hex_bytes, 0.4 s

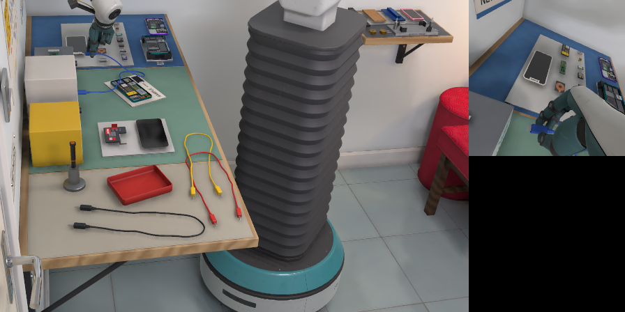R -390 936 1954, -23 97 -10, -10 8 99, 6, tips 12 35 124, 25 53 126, 5 57 125, -11 43 56, -22 42 51. Base. Camera 1020, 5 56 83, 100 -8 0

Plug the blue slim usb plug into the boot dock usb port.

7A178092C7538D7705FFF800800800800800800800800800800800800800800800800800800
